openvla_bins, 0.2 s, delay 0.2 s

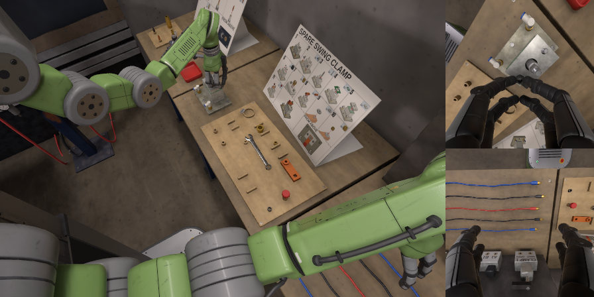R 305 178 493, 13 54 83, -46 -71 53, 126, tips 18 -74 147, 18 74 147, -18 74 147, -18 -74 147. L -17 -263 1026, 13 53 83, 38 -81 46, 9, tips 19 13 146, 18 -13 146, -18 -8 144, -18 7 144. Base. Camera 817, -14 -54 -83

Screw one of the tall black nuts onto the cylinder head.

128 128 128 128 128 128 255 128 128 128 128 128 128 128 128 128 128 128 128 129 128 128 128 128 128 0 128 128 128 128 128 128 128 128 128 128 128 128 128 128 128
